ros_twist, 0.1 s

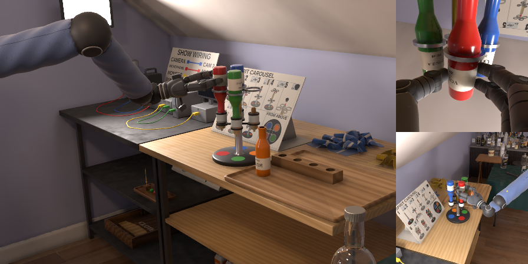R 1046 -50 298, 96 -21 17, 21 98 0, 42, tips 0 -32 176, 15 32 178, -15 32 178. Base. Camera 533 -1939 663, 22 94 -27, 97 -24 -6

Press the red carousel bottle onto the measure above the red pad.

twist: {linear: {x: -0.001, y: 0.002, z: -0.020}, angular: {x: 0.00, y: 0.00, z: 0.00}}
gripper: {position: 0.027}
thumb: {thumb_x: 0.000, thumb_y: 0.000, thumb_z: 0.000}
index: {index_x: 0.000, index_y: 0.000, index_z: 0.000}
middle: {middle_x: 0.000, middle_y: 0.000, middle_z: 0.000}
cmd_vel: {linear: {x: 0.000, y: 0.000}, angular: {z: 0.00}}
